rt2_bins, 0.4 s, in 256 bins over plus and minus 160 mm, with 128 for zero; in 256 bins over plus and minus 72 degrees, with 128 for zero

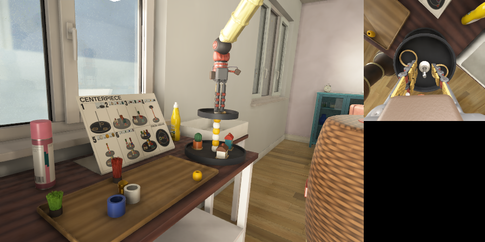R 615 -363 237, 0 0 -100, 61 -80 0, 43. Base. Camera 198 611 361, 53 -83 -19, -84 -54 4

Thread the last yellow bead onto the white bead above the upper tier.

0 127 131 180 128 128 127 172 128 128 128
